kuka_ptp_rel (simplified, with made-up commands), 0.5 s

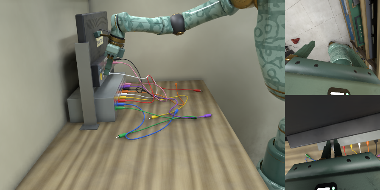R joints 6 68 11 82 82 -98 71, 402 -677 972, 21 -29 -93, -80 -60 0, 11. L joints 29 -13 13 98 56 -164 59, 460 243 886, 0 0 -100, 0 -100 0, 110. Torso joints 371. Base. Camera 1176 181 1230, -72 -62 -31, -64 77 -5

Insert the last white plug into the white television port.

R: PTP_REL {A1 -2.15, A2 0.20, A3 1.55, A4 1.58, A5 0.35, A6 -0.26, A7 0.99}
R: GRIP(0.0)
L: PTP_REL {A1 -0.04, A2 -0.01, A3 0.13, A4 0.12, A5 0.07, A6 -0.08, A7 -0.07}
